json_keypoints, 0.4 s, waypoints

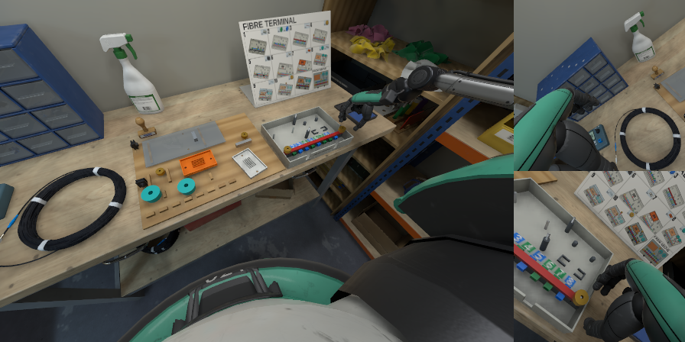R 461 -493 970, 0 0 -100, 96 26 0, 42, tips 15 19 124, 24 75 125, 6 75 125, -10 40 66, -21 39 60. L 361 378 1301, 0 -1 -100, -99 -16 0, 96, tips 15 12 123, 21 -106 124, 4 -106 125, -13 -107 122, -28 -104 102. Base. Head -18 52. Camera 95 -23 1364, 54 -19 -82, -30 -95 2
{"right": {"points": [460.7, -493.3, 1089.6, 431.2, -501.0, 969.5, 490.6, -484.8, 969.7], "thumb": [14.9, 18.6, 124.4], "index": [23.5, 75.3, 125.5], "middle": [6.2, 75.0, 125.0], "ring": [-10.2, 40.4, 66.0], "little": [-21.4, 39.3, 59.6]}, "left": {"points": [360.9, 378.7, 1421.4, 303.9, 368.5, 1301.4, 418.3, 387.5, 1301.5], "thumb": [15.1, 12.0, 123.1], "index": [21.1, -105.7, 124.2], "middle": [4.0, -106.2, 125.3], "ring": [-12.5, -106.9, 121.5], "little": [-28.1, -104.4, 102.2]}, "base": [0.0, 0.0, 0.000], "head": [-0.307, 0.906]}

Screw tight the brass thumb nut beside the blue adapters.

{"right": {"points": [456.6, -471.5, 1078.1, 433.7, -477.3, 958.1, 479.9, -464.7, 958.2], "thumb": [15.9, 32.0, 122.4], "index": [23.6, 68.9, 124.5], "middle": [6.2, 69.8, 124.0], "ring": [-10.2, 40.4, 64.0], "little": [-21.4, 39.3, 57.6]}, "left": {"points": [360.8, 378.7, 1421.5, 303.8, 368.4, 1301.5, 418.2, 387.4, 1301.5]}, "base": [-0.1, 0.1, 0.001]}
